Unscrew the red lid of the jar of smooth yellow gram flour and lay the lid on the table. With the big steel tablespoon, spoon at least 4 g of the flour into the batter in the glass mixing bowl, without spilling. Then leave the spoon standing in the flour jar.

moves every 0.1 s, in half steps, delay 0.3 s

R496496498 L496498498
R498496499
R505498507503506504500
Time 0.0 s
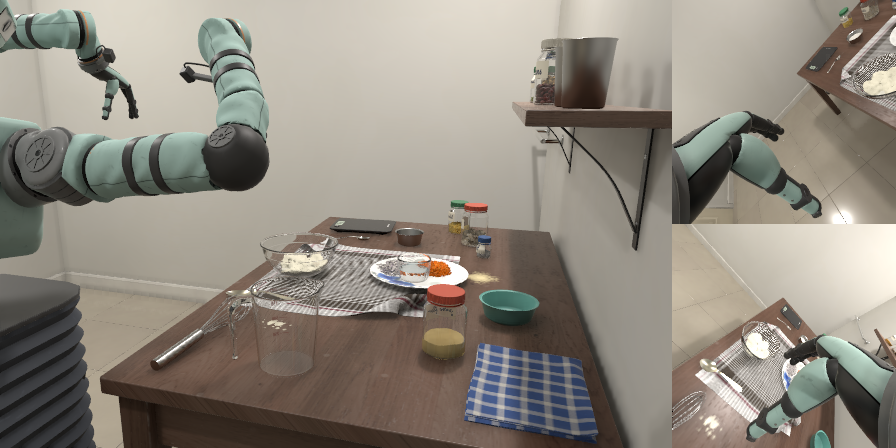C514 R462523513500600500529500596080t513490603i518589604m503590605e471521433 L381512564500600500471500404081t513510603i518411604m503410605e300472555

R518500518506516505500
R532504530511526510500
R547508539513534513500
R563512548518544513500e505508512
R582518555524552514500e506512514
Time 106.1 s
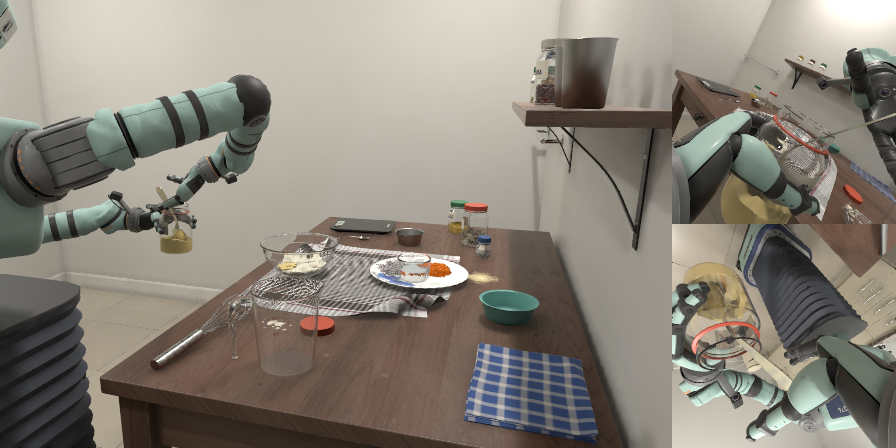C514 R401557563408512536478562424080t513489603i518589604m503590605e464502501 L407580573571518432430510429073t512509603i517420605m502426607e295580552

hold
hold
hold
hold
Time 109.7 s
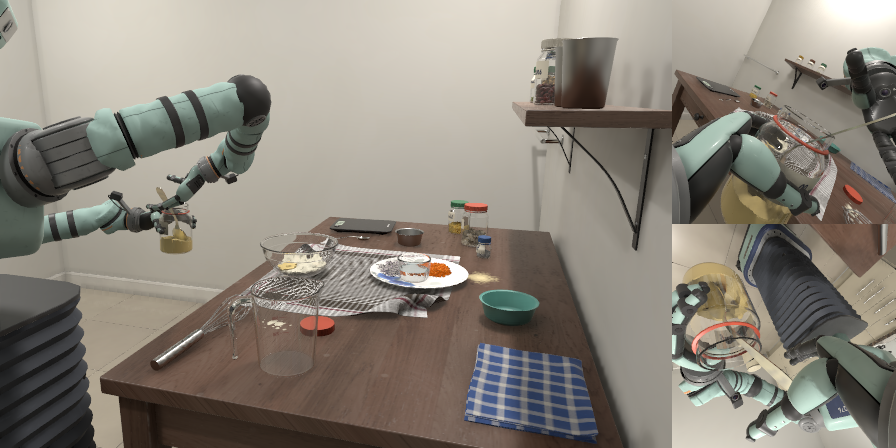C514 R401557563408512536478562424080t513489603i518589604m503590605e464502501 L407580573571518432430510429073t512509603i517420605m502426607e295580552

hold
hold
hold
hold
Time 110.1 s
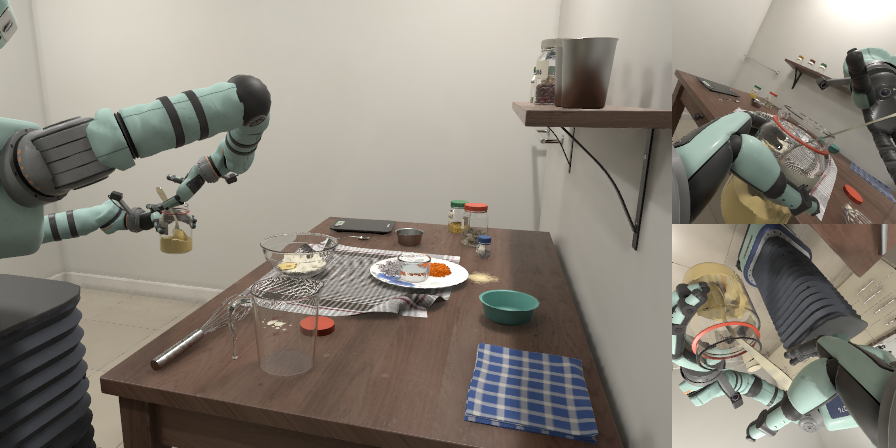C514 R401557563408512536478562424080t513489603i518589604m503590605e464502501 L407580573571518432430510429073t512509603i517420605m502426607e295580552

hold
hold
hold
hold
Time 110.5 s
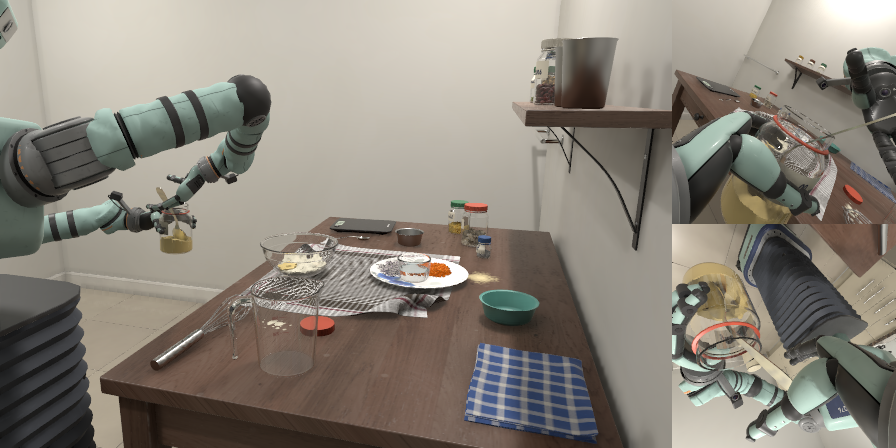C514 R401557563408512536478562424080t513489603i518589604m503590605e464502501 L407580573571518432430510429073t512509603i517420605m502426607e295580552

hold
hold
hold
hold
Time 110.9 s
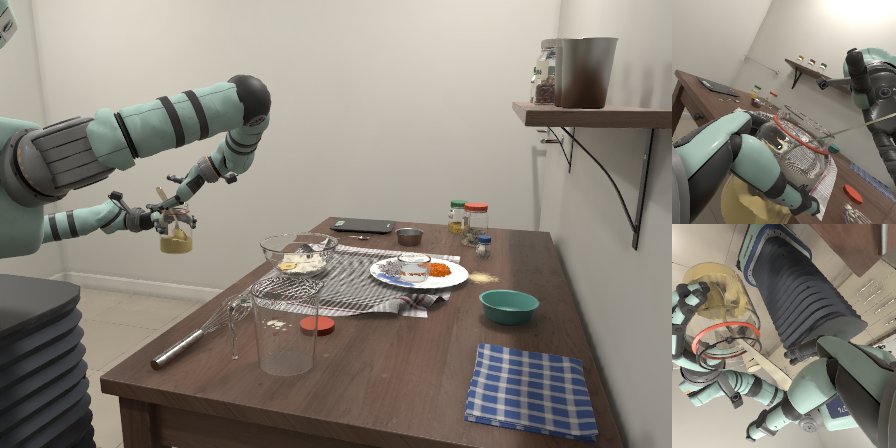C514 R401557563408512536478562424080t513489603i518589604m503590605e464502501 L407580573571518432430510429073t512509603i517420605m502426607e295580552

hold
hold
hold
hold
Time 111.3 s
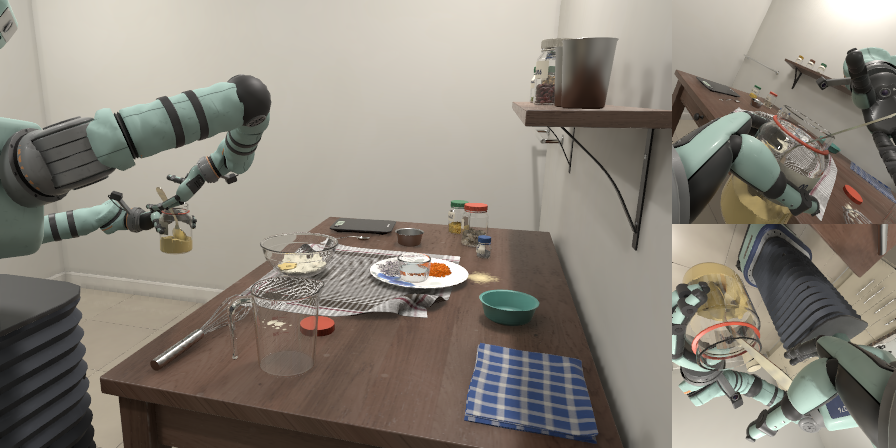C514 R401557563408512536478562424080t513489603i518589604m503590605e464502501 L407580573571518432430510429073t512509603i517420605m502426607e295580552

hold
hold
hold
hold
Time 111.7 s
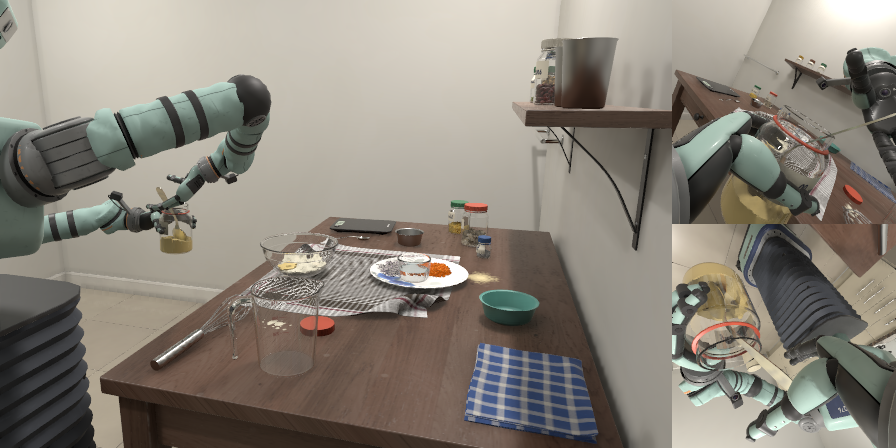C514 R401557563408512536478562424080t513489603i518589604m503590605e464502501 L407580573571518432430510429073t512509603i517420605m502426607e295580552

hold
hold
hold
hold
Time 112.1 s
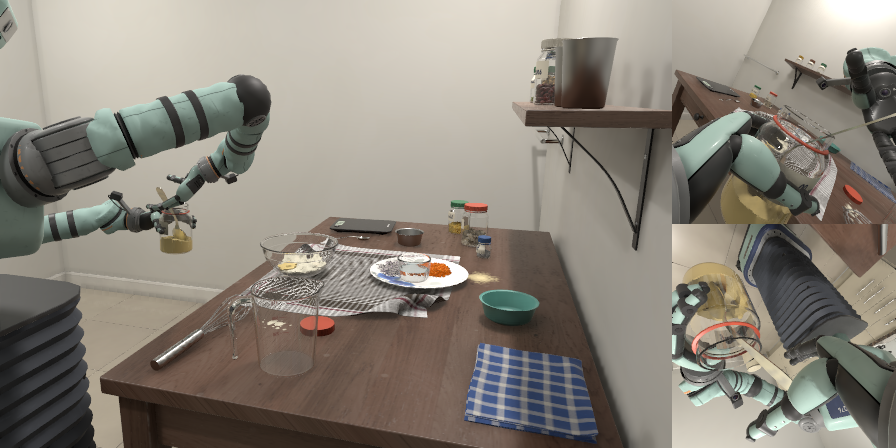C514 R401557563408512536478562424080t513489603i518589604m503590605e464502501 L407580573571518432430510429073t512509603i517420605m502426607e295580552

hold
hold
hold
hold
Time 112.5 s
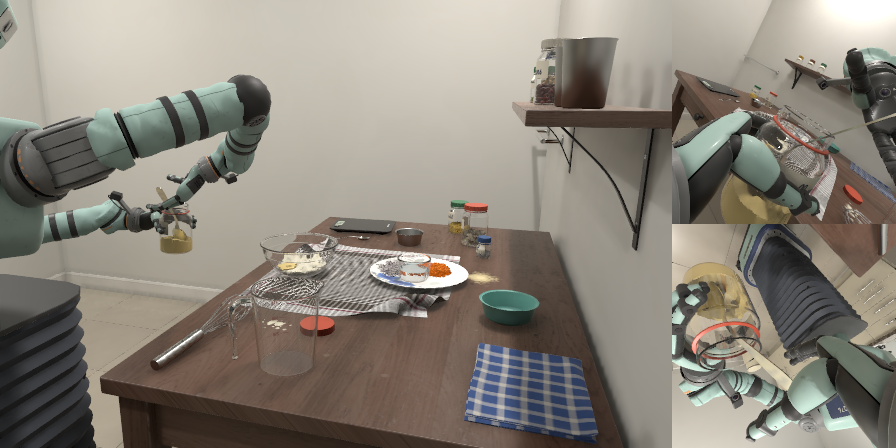C514 R401557563408512536478562424080t513489603i518589604m503590605e464502501 L407580573571518432430510429073t512509603i517420605m502426607e295580552

hold
hold
hold
hold
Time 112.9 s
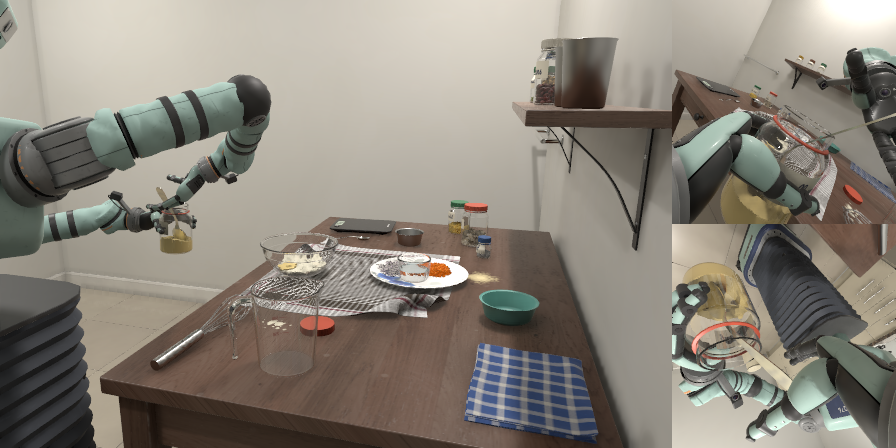C514 R401557563408512536478562424080t513489603i518589604m503590605e464502501 L407580573571518432430510429073t512509603i517420605m502426607e295580552

hold
hold
hold
hold
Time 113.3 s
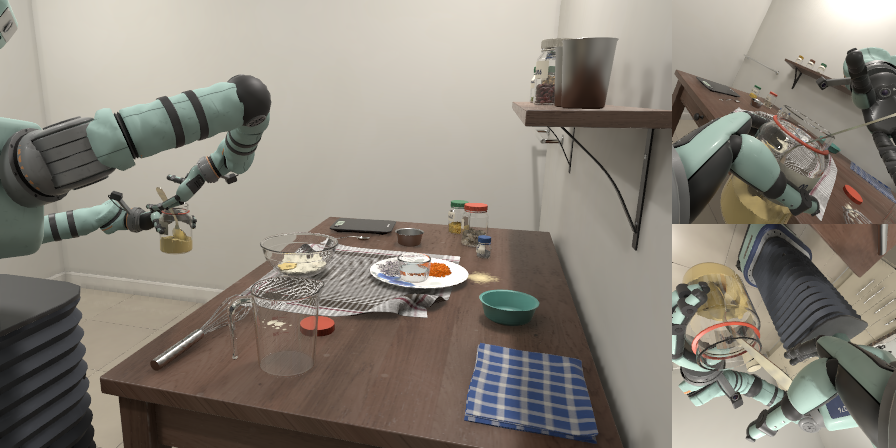C514 R401557563408512536478562424080t513489603i518589604m503590605e464502501 L407580573571518432430510429073t512509603i517420605m502426607e295580552

hold
hold
hold
hold
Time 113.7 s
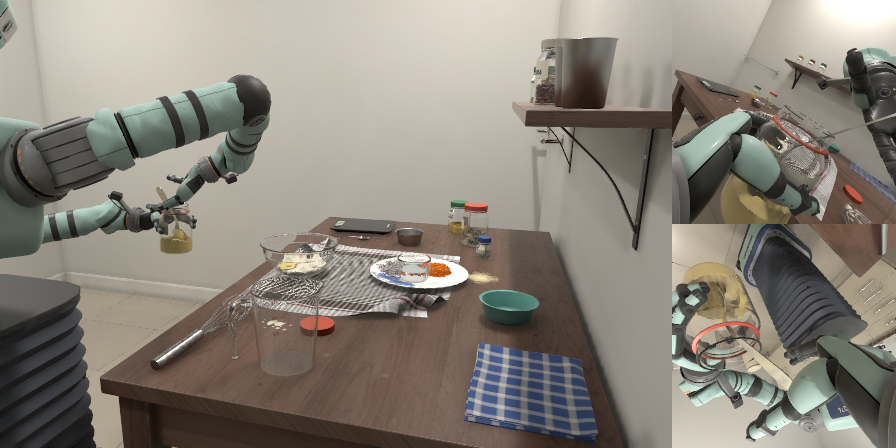C514 R401557563408512536478562424080t513489603i518589604m503590605e464502501 L407580573571518432430510429073t512509603i517420605m502426607e295580552

hold
hold
hold
hold
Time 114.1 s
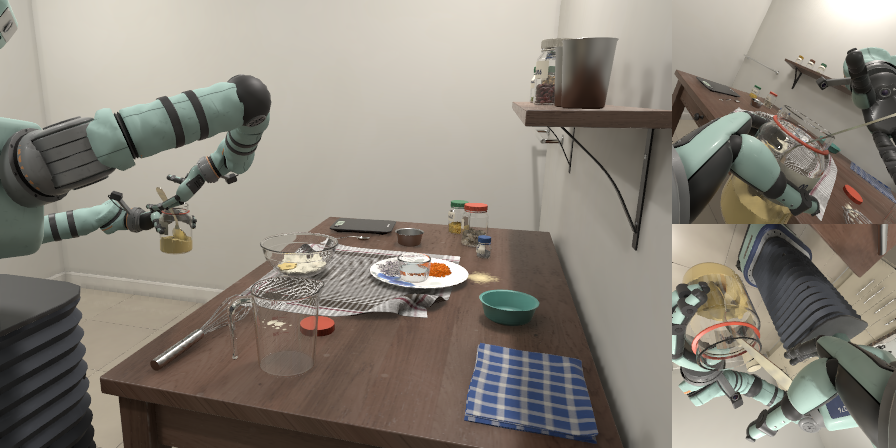C514 R401557563408512536478562424080t513489603i518589604m503590605e464502501 L407580573571518432430510429073t512509603i517420605m502426607e295580552

hold
hold
hold
hold
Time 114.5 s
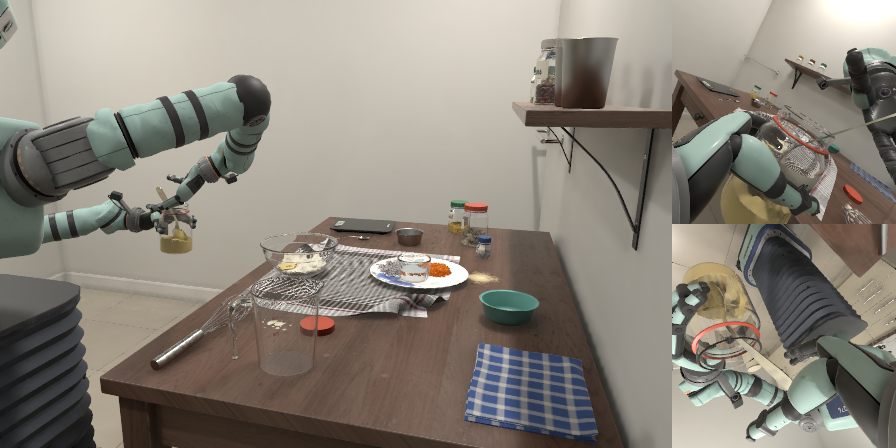C514 R401557563408512536478562424080t513489603i518589604m503590605e464502501 L407580573571518432430510429073t512509603i517420605m502426607e295580552

hold
R504496496
R513494491
R528490485
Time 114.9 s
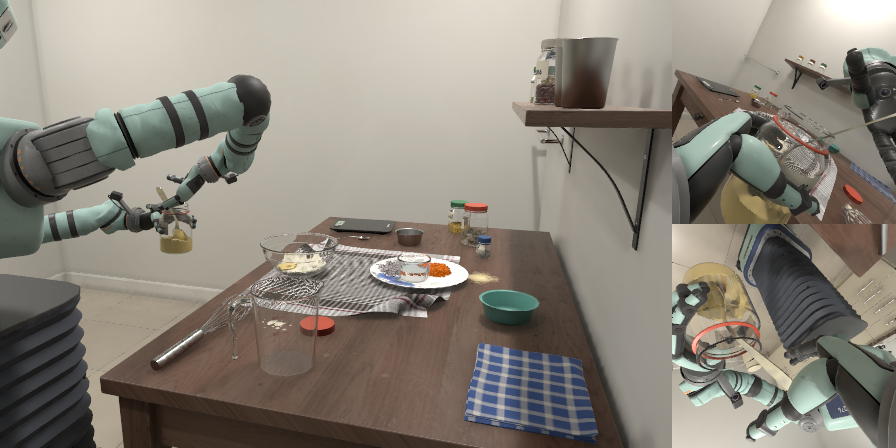C514 R401557563408512536478562424080t513489603i518589604m503590605e464502501 L407580573571518432430510429073t512509603i517420605m502426607e295580552

R540488482
R545486482497504501500
R541484485492506503500
R530482490486508506500
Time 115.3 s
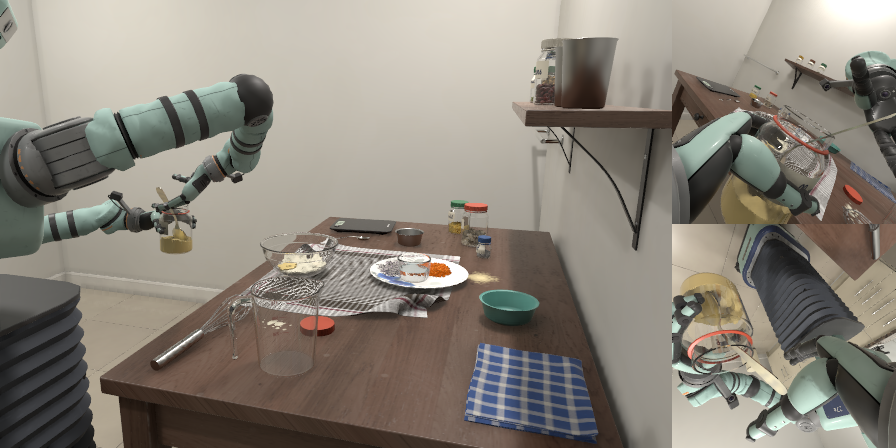C514 R407556561408512537478562425080t513489603i518589604m503590605e465502498 L407580573571518432430510429073t512509603i517420605m502426607e295580552

R515480496480512508500
R508480502475516510500e498498504
R504482504472518511500e497498505
R503482504473518509500e498498504
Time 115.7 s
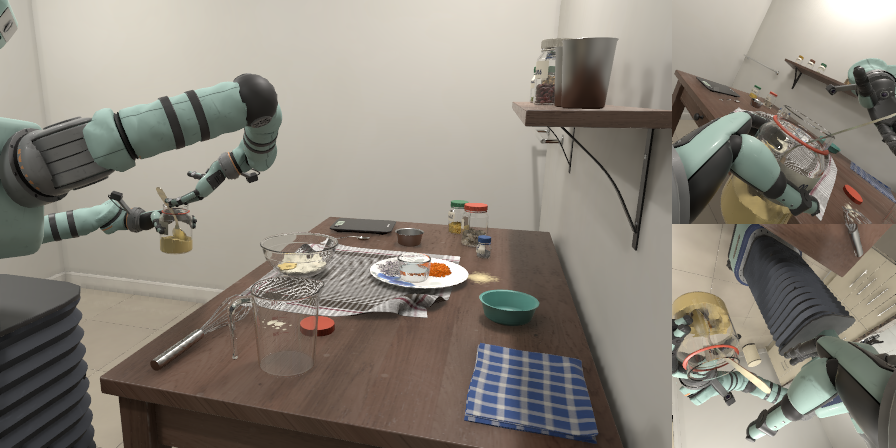C514 R415554559409512540473556422080t513489603i518589604m503590605e467502492 L408580573571518432430510429073t512509603i517420605m502426607e295580552

R501482503473516509500
R500482504472516506500
R500482504470516505500
R500482504470518505500
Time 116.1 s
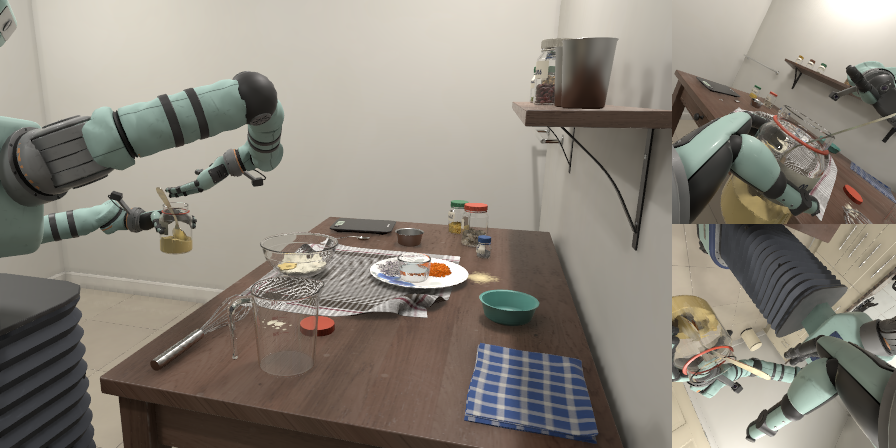C514 R417550560415515550457535417080t513489603i518589604m503590605e468501492 L407580573571518432430510429073t512509603i517420605m502426607e295580551

R498486504471518504500
R496486503472516502500
R496486504472518502500
R496488504470518501500
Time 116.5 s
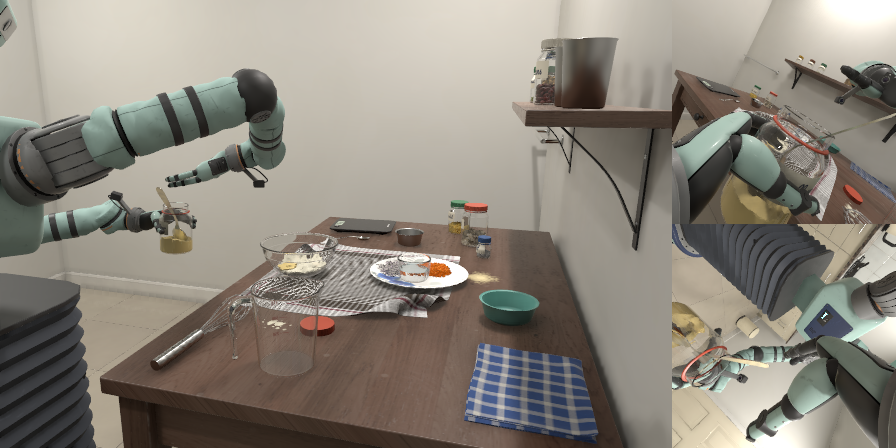C514 R418548562420522556446516417080t513489603i518589604m503590605e468500491 L408580573571518432430510429073t512509603i517420605m502426607e295580551

R496488504471518499500
R495488506471518499500
R493490505472518497500
R491492504472520497500
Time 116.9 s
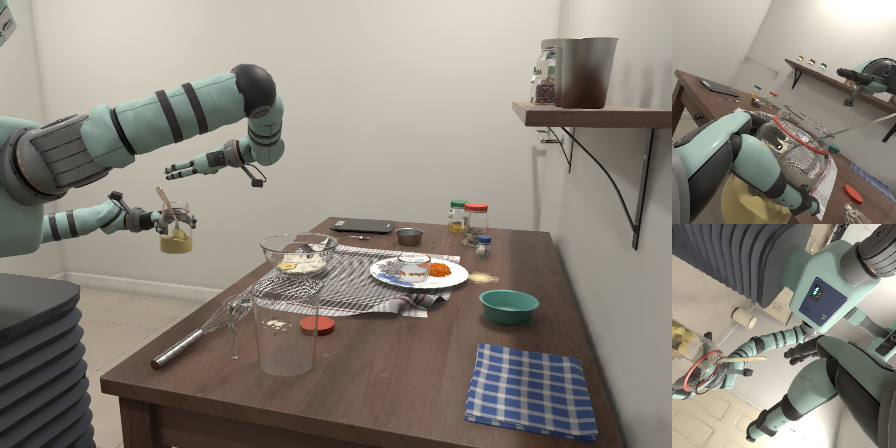C514 R418546563428534560435497424080t513489603i518589604m503590605e467498489 L407580573571518432430510429073t512509603i517420605m502426607e295580551

R491492504472520497500
R491492504473520495500e501498494
R489494504474520494500e501498494
R491494504474520494500e496490500
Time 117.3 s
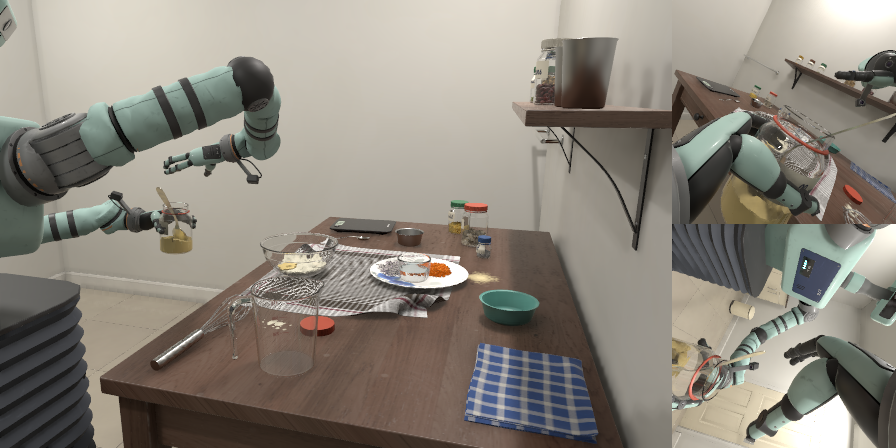C514 R417545565437549561424482437080t513489603i518589604m503590605e467495488 L407580573571518432430510429073t512509603i517420605m502426607e295580551

R488494505473522495500e494488504
R487496504476522495500e495490502
R488496505476522495500e496494503
R488498505474522494500
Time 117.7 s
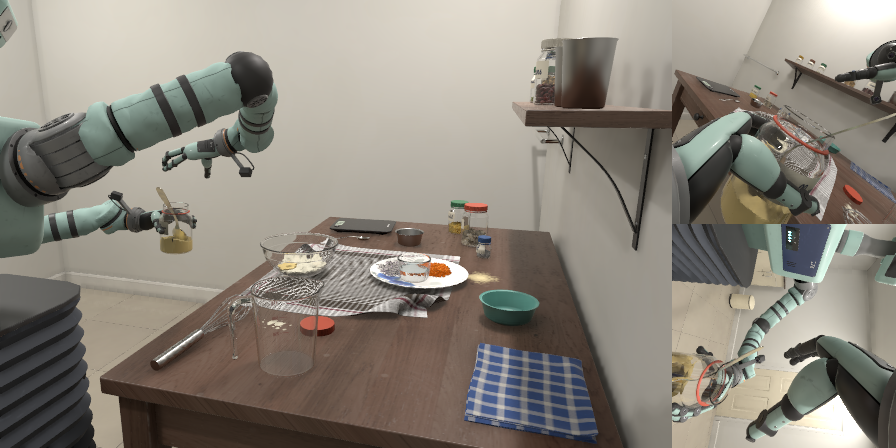C514 R416545567451565558414472457080t513489603i518589604m503590605e466494487 L408580573571518432430510429073t512509603i517420605m502426607e295580552

R487498504474522494500
R487498504477522493500e491488509
R486498506477522493500e491490509
R486500506477524493500e489488512
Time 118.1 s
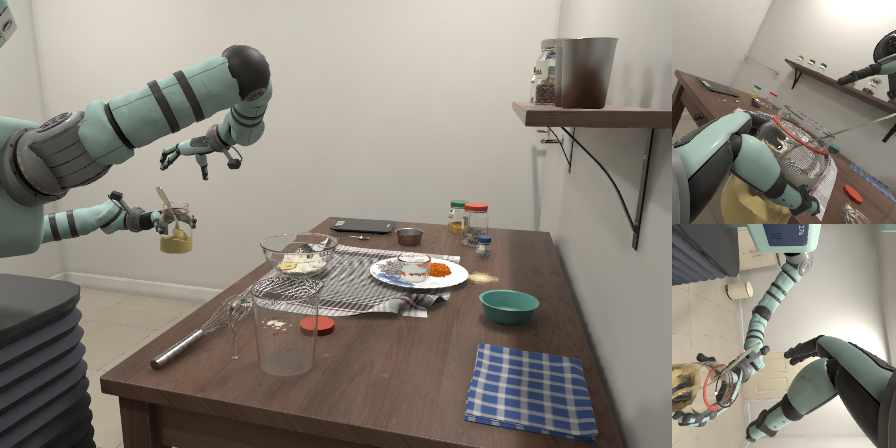C514 R414545568463578551407470479080t513489603i518589604m503590605e465491486 L408580573571518432430510429073t512509603i517420605m502426607e295580552

R487500504477524493500e489488512
R487498504477524493500e487486513
R486502506477524493500e485486517
R486502506479524494500e482482518
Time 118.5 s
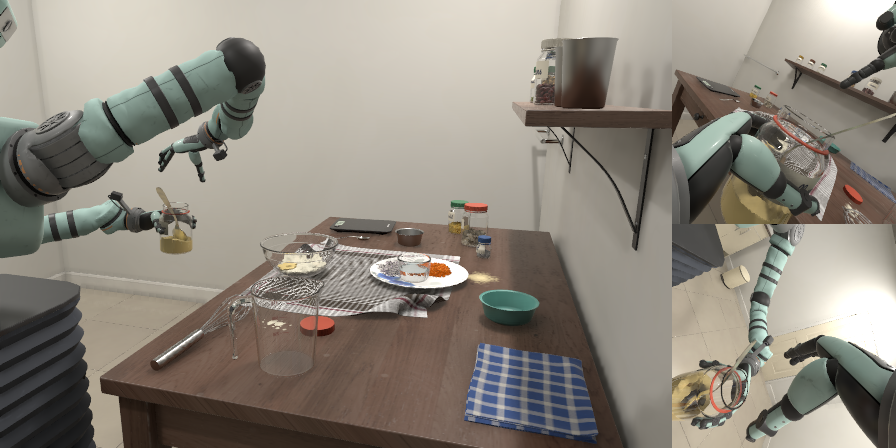C514 R412546570476588541404473501080t513489603i518589604m503590605e463488488 L408580573571518432430510429073t512509603i517420605m502426607e295580552

R484500505479526494500e481482520
R484502505477526493500e478482522
R486502506477526493500e474482525
R486502506479526494500e472480524
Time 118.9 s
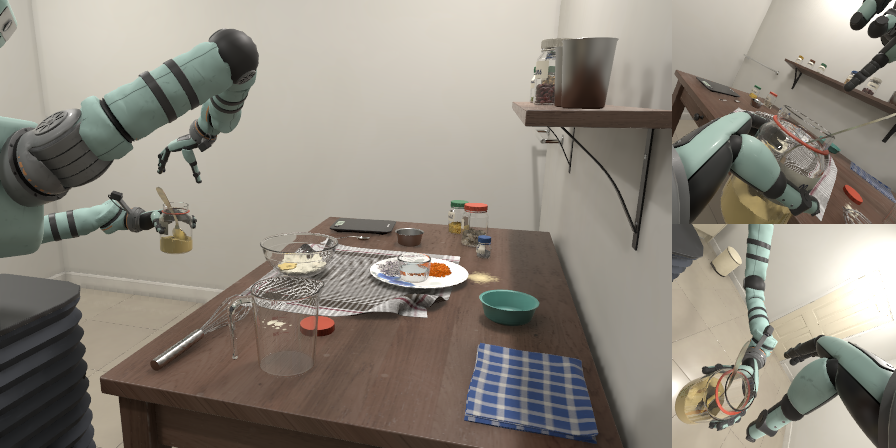C514 R411547571485594530405478521080t513489603i518589604m503590605e460484490 L408580573571518432430510429073t512509603i517420605m502426607e295580552

R486504506479526494500e472482524
R486506506480526495500e474486525
R487512504483522494500e476492526
R490524502488516496500e487504525
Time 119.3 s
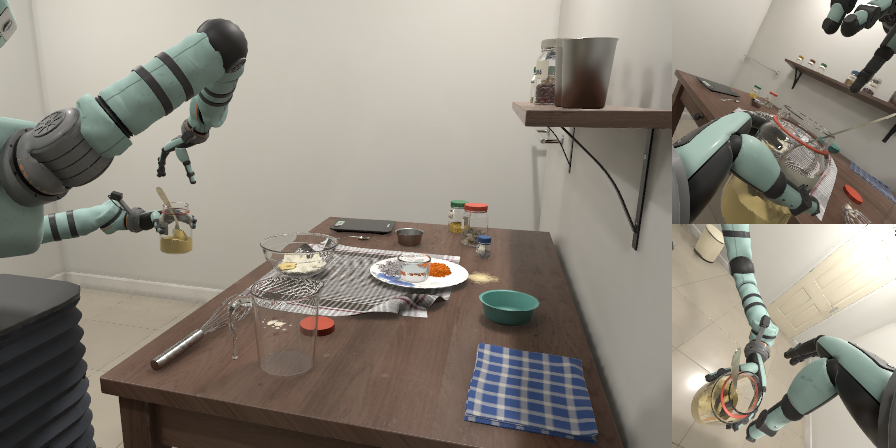C514 R408549572495599512411490545080t513489603i518589604m503590605e455479495 L407580573571518432430510429073t512509603i517420605m502426607e295580552

R493534501492512498500e497516523
R496538498
R499542497
R498538499
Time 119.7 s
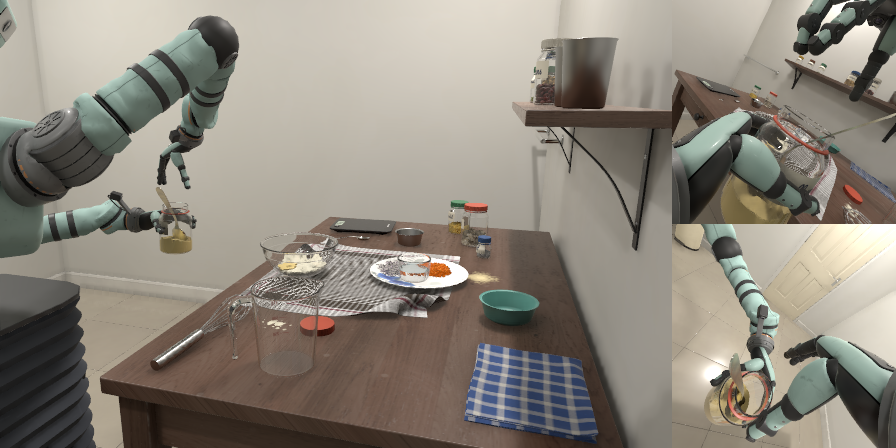C514 R406554573499600501419499559080t513489603i518589604m503590605e450477499 L407580573571518432430510429073t512509603i517420605m502426607e295580552

R496530498
R497522496
R497518496
R497512496
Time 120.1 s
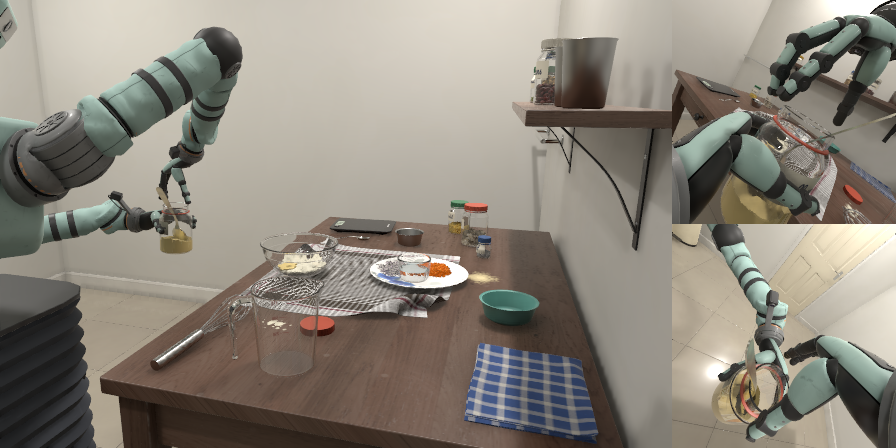C514 R406564574500600500420500560080t513489603i518589604m503590605e451481503 L407580573571518432430510429073t512509603i517420605m502426607e295580552

R499504497
R499500497
hold
hold
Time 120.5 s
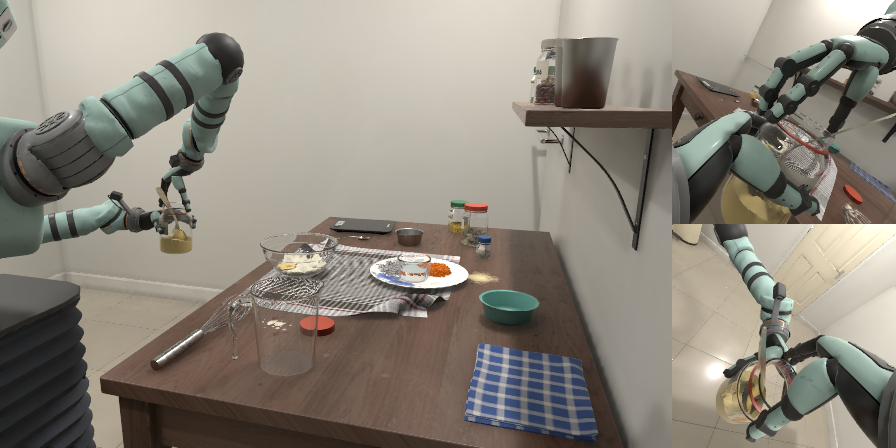C514 R406568573500600500420500560080t513489603i518589604m503590605e451484505 L407580573571518432430510429073t512509603i517420605m502426607e295580552

hold
hold
hold
hold
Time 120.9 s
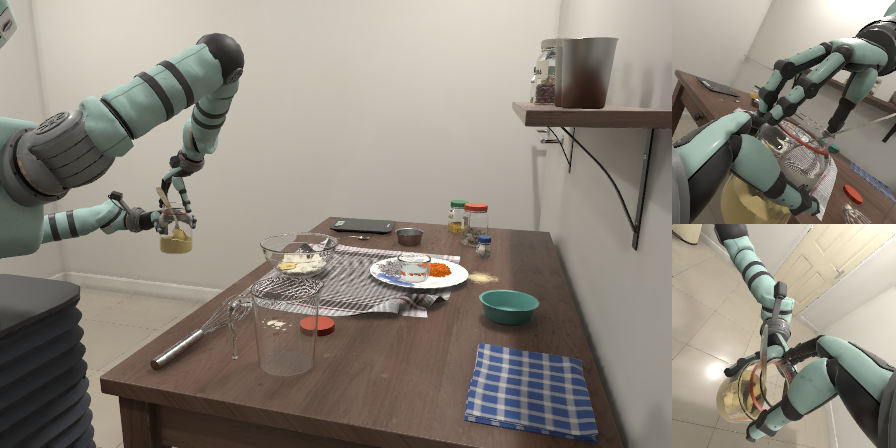C514 R406568573500600500420500560080t513489603i518589604m503590605e451484505 L407580573571518432430510429073t512509603i517420605m502426607e295580552

hold
hold
hold
hold
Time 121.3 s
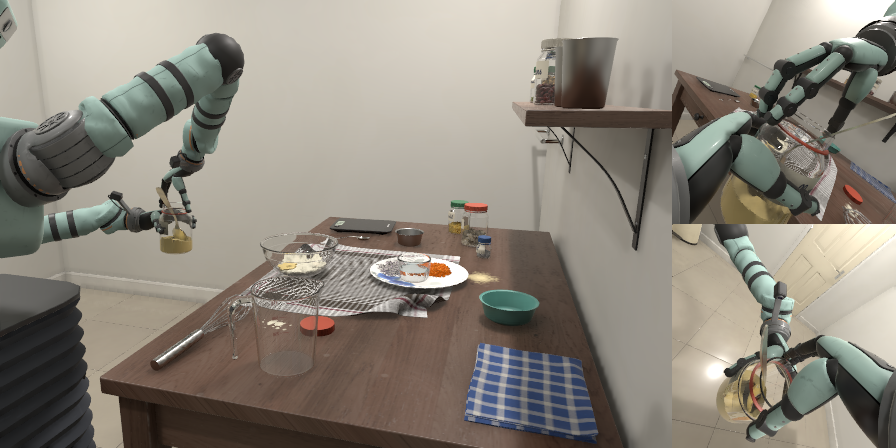C514 R406568573500600500420500560080t513489603i518589604m503590605e451484505 L407580573571518432430510429073t512509603i517420605m502426607e295580552

hold
hold
Rt500508501i500497501m500497500
Rt500510501i500495501m500495500
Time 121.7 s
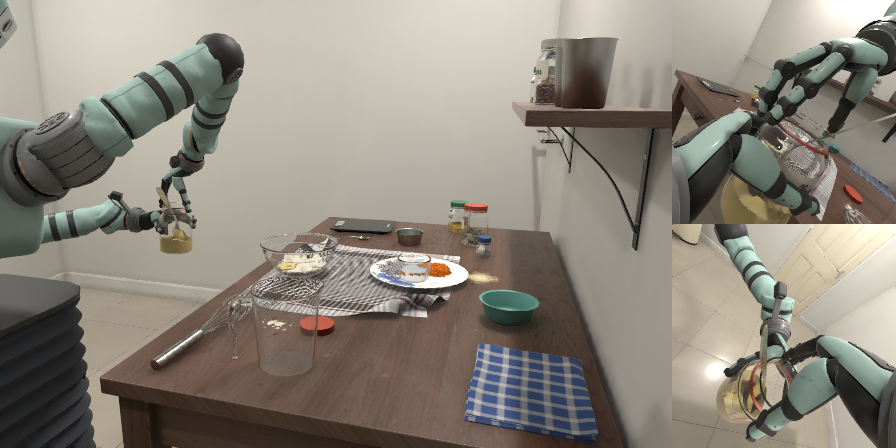C514 R406568573500600500420500560080t513489603i518589604m503590605e451484505 L407580573571518432430510429073t512509603i517420605m502426607e295580552

Rt500509501
Rt500507500i500494500m500495500
Rt500506500i500495500m500495500
Rt500506500i500495500m500495500
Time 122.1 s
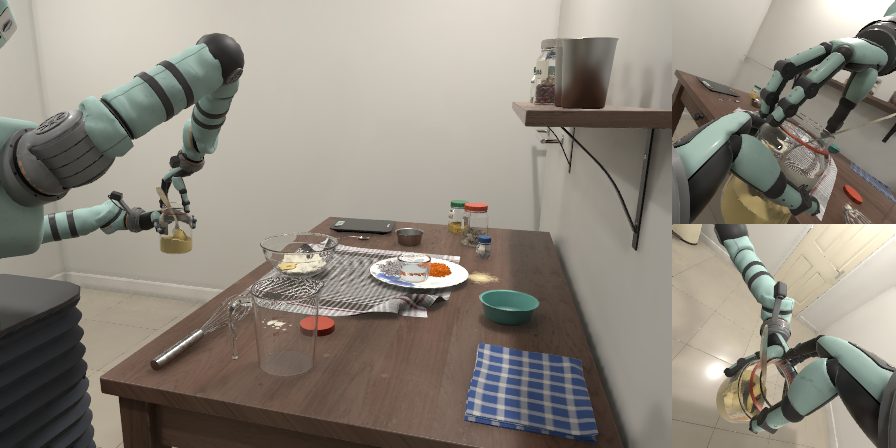C514 R406568573500600500420500560079t513495604i518587605m503587605e451484505 L407580573571518432430510429073t512509603i517420605m502426607e295580552

Rt500507500i500495500m500495500
Rt500507500i500495500m500495500
Rt500507500i500495500m500495500
Rt500501500i500499500m500495500
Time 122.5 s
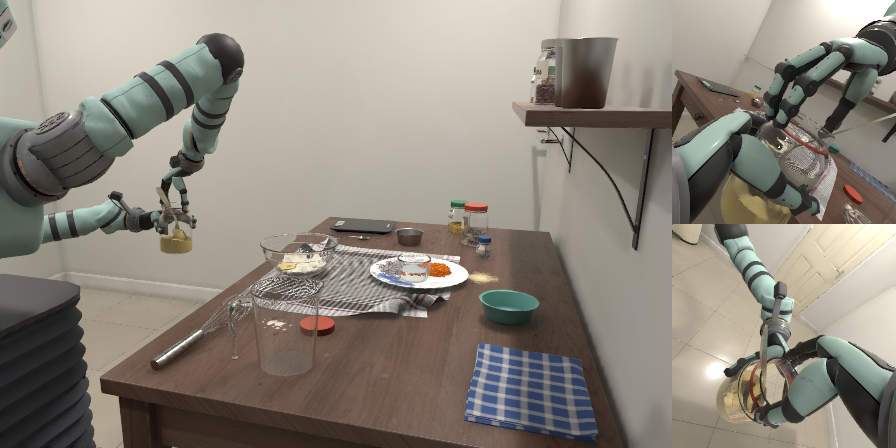C514 R406568573500600500420500560063t513504604i518579605m503581605e451484505 L407580573571518432430510429073t512509603i517420605m502426607e295580552

Rm500495500
Rt500516499i500489501
Rt502533494i499478499m500491499
Rt504545485i499470495m500486497
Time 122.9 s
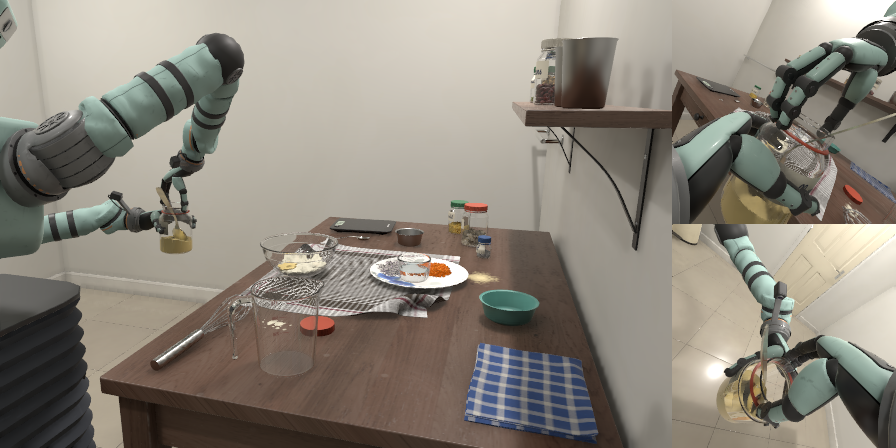C514 R406568573500600500420500560057t513507604i518577605m503576605e451484505 L407580573571518432430510429073t512509603i517420605m502426607e295580552

Rm500485497
Ri499470494m501484497
hold
hold
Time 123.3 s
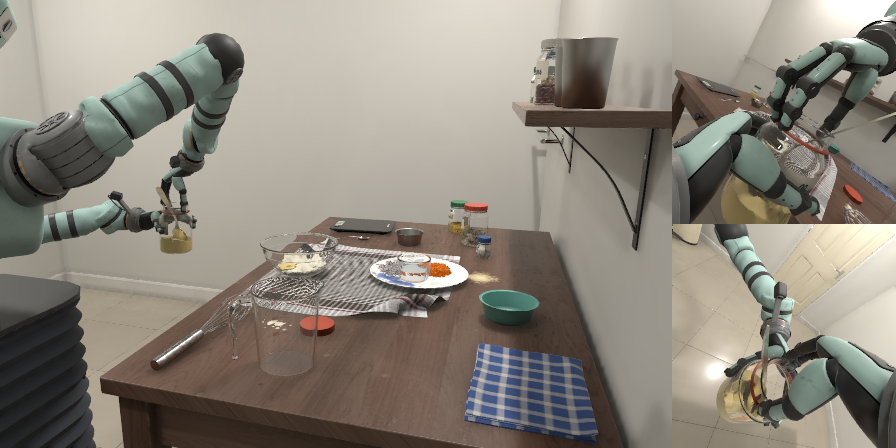C514 R406568573500600500420500560053t513510605i518575606m503575605e451484505 L407580573571518432430510429073t512509603i516420605m503426607e295580552

hold
hold
hold
hold
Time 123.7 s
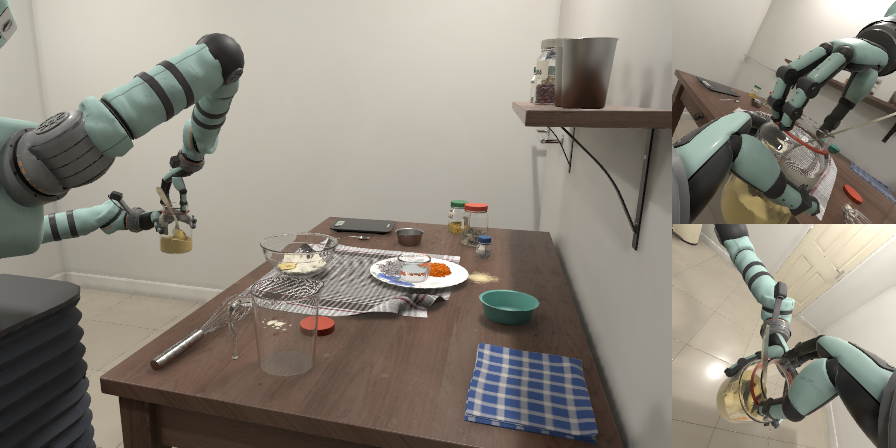C514 R406568573500600500420500560052t513510605i518574605m503575605e451484505 L407580573571518432430510429073t512509603i516420605m502426607e295580552

hold
hold
hold
hold
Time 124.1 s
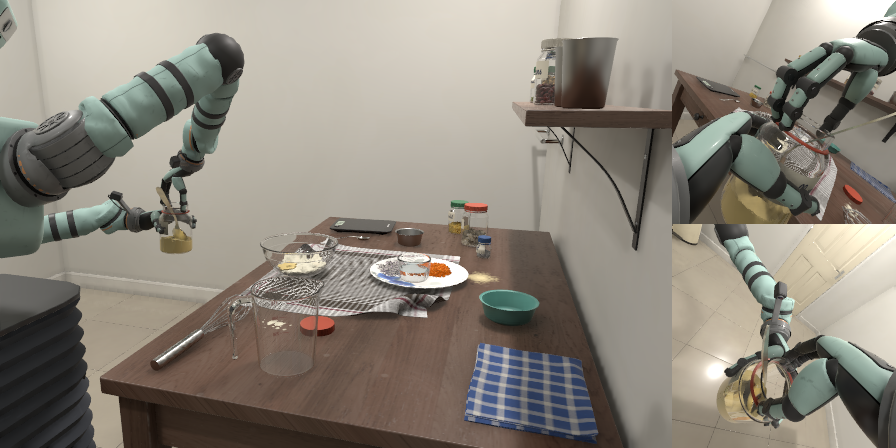C514 R406568573500600500420500560052t513509605i518574605m503575605e451484505 L407580573571518432430510429073t512509603i516420605m502426607e295580552

hold
hold
hold
hold
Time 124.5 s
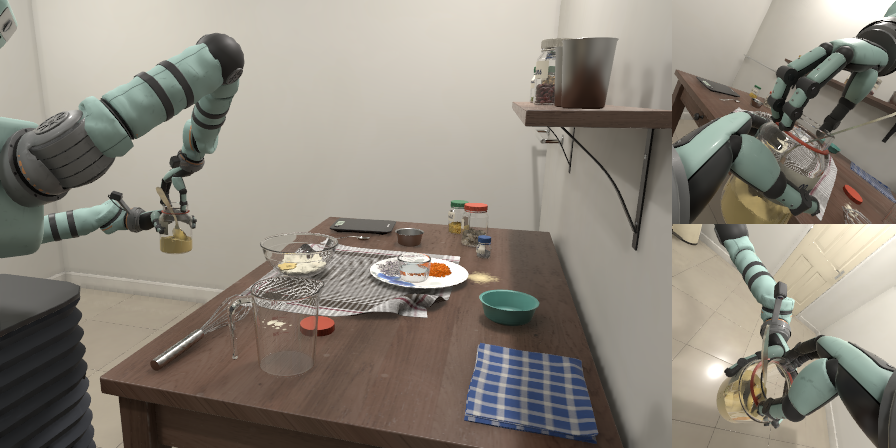C514 R406568573500600500420500560052t513510605i518574605m503575605e451484505 L407580573571518432430510429073t512509603i516420605m502426607e295580552

Lt501457501i501529500
hold
hold
hold
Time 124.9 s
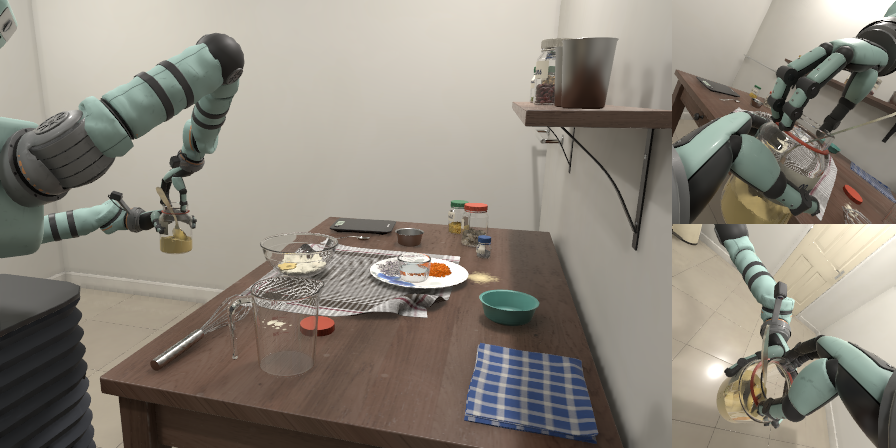C514 R406568573500600500420500560052t513510605i518574605m503575605e451484505 L407580573571518432430510429073t512509603i516420605m502426607e295580552

hold
hold
hold
hold
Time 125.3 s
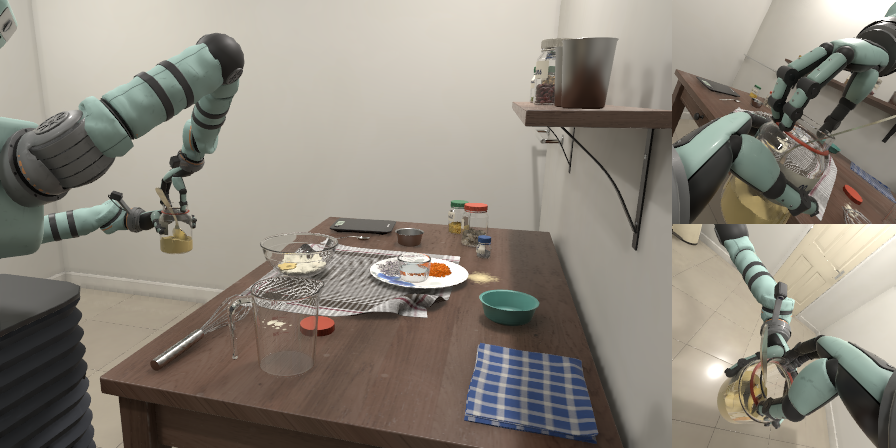C514 R406568573500600500420500560052t514509605i518574605m503575605e451484505 L407580573571518432430510429073t511509603i518420605m503426607e295580552

hold
hold
Lt503457501i499529499
hold
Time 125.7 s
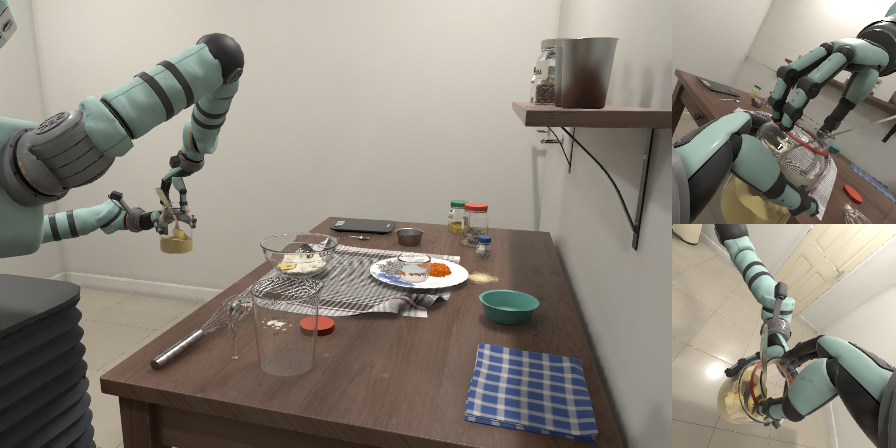C514 R406568573500600500420500560052t514509605i518574605m503575605e451484505 L407580573571518432430510429073t511509603i518420605m503426607e295580552

hold
hold
hold
hold
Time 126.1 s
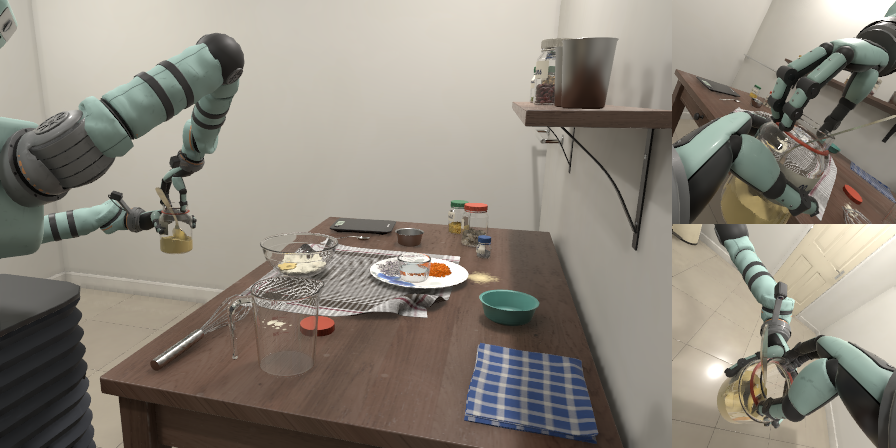C514 R406568573500600500420500560052t514509605i518574605m503575605e451484505 L407580573571518432430510429073t511509603i517421605m503426607e295580552

Lt504457501i499528500
hold
hold
hold
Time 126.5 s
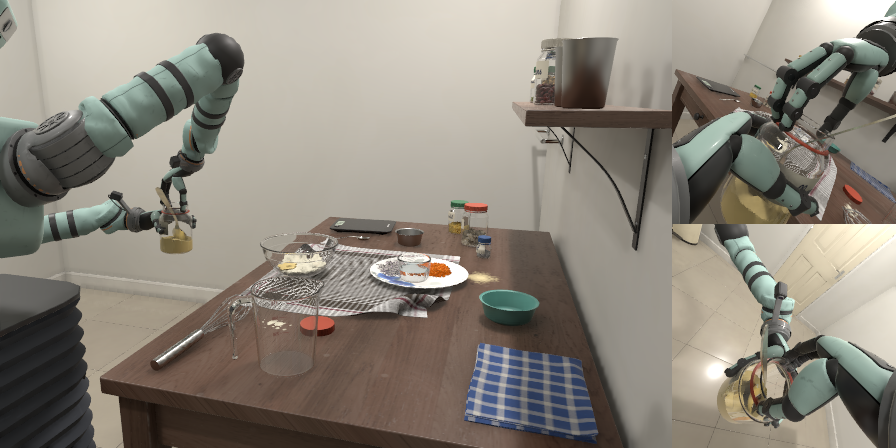C514 R406568573500600500420500560052t514509605i518574605m503575605e451484505 L407580573571518432430510429073t511509603i517421605m503426607e295580552

hold
hold
hold
hold
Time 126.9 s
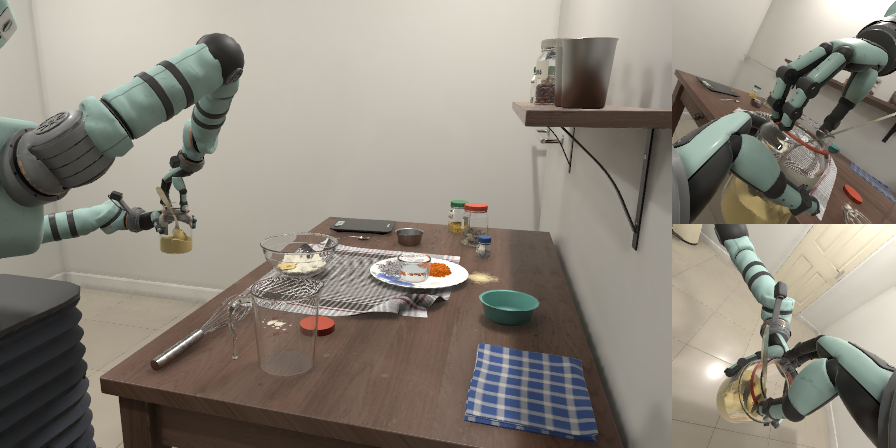C514 R406568573500600500420500560052t514509605i518574605m503575605e451484505 L407580573571518432430510429073t512509603i517420605m503426607e295580552

hold
Rt502543485
hold
hold
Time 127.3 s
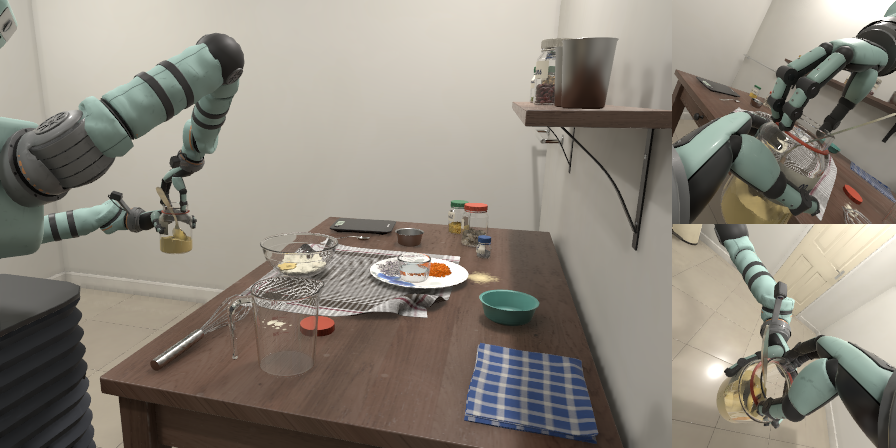C514 R406568573500600500420500560052t514509605i518574605m503575605e451484505 L407580573571518432430510429073t512509603i517420605m503426607e295580552

hold
hold
hold
hold
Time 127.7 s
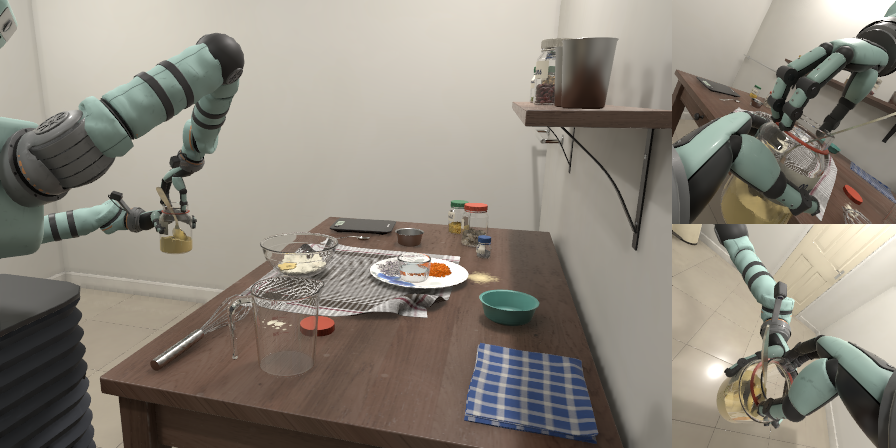C514 R406568573500600500420500560052t513509605i518574605m503575605e451484505 L407580573571518432430510429073t512509603i516420605m502426607e295580552

hold
hold
hold
hold
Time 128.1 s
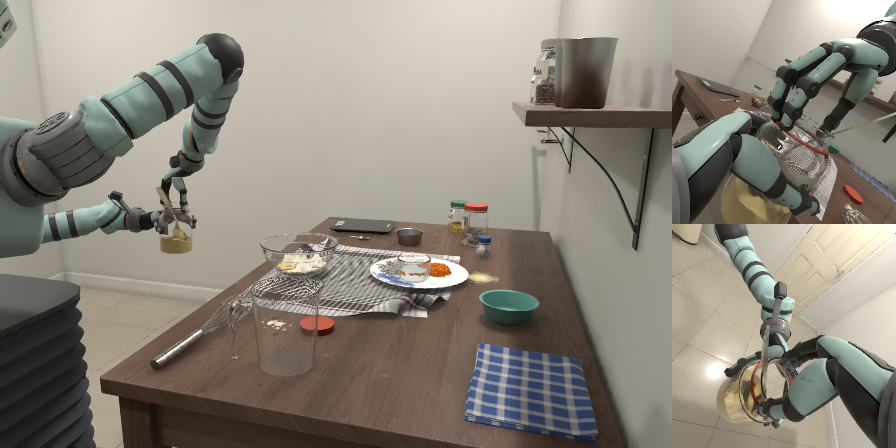C514 R406568573500600500420500560052t513509605i518574605m503575605e451484505 L407580573571518432430510429073t512509603i516420605m502426607e295580552

hold
hold
hold
hold
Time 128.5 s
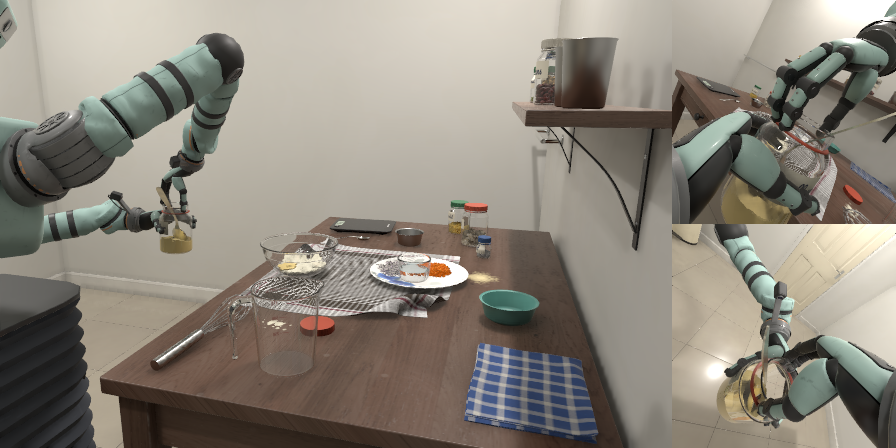C514 R406568573500600500420500560052t513509605i518574605m503575605e451484505 L407580573571518432430510429073t512509603i516420605m502426607e295580552

hold
hold
hold
hold
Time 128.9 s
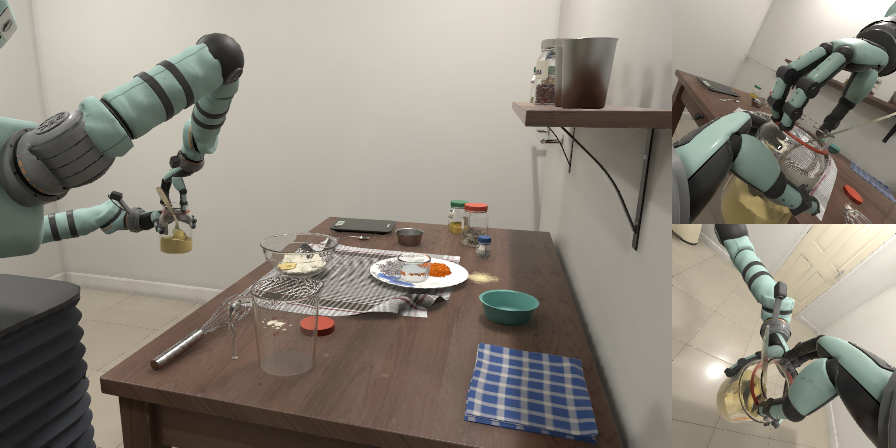C514 R406568573500600500420500560052t513509605i518574605m503575605e451484505 L407580573571518432430510429073t512509603i516420605m502426607e295580552

hold
hold
hold
hold
